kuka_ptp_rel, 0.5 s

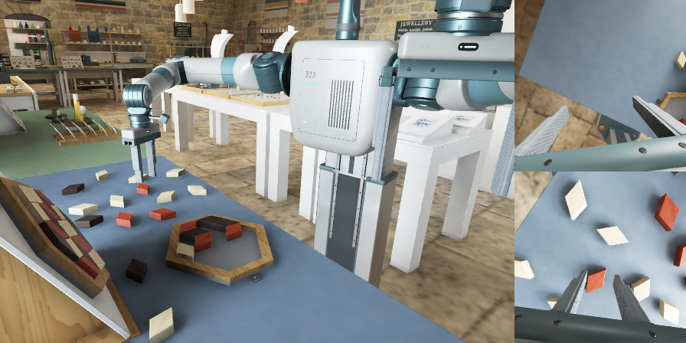R joints 63 88 -76 124 -97 80 -74, 400 -495 65, -1 1 -100, 94 34 0, 53. L joints 107 63 -83 112 -74 107 -105, 506 379 316, 0 0 -100, 40 -92 0, 128. Torso joints 731. Base. Camera 957 475 458, -71 -62 -33, -66 75 2

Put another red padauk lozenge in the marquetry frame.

R: PTP_REL {A1 -1.31, A2 0.67, A3 -0.54, A4 -1.85, A5 -0.56, A6 -2.00, A7 -2.29}
